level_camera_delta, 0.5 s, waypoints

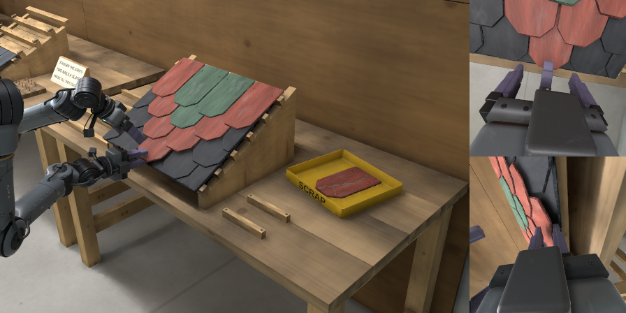R -314 802 1455, 71 13 69, -9 99 -9, 23. L -341 710 1437, 40 83 40, 70 0 -71, 94. Base. Camera 902, -1 49 87, 100 2 0

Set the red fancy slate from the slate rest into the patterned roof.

R441529443504500495543 L497501498500500500500 B500500500
